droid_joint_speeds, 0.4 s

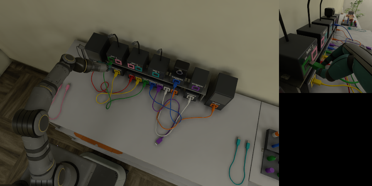R joints -21 29 -6 86 122 -57 -26, 617 15 144, 66 -4 -75, -6 -100 1, 2, tips 15 29 104, 13 50 105, 6 38 53. Torso joints 494. Base. Camera 165 -349 1000, 39 17 -91, 37 -93 -1

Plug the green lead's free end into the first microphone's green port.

[0.00, -0.01, 0.00, 0.02, 0.00, 0.00, 0.01, 1.00, -0.001, 0.017, -0.010, 0.003, -0.017, -0.009, 0.000, 0.000, 0.000, 0.000, 0.000, 0.000, 0.000]
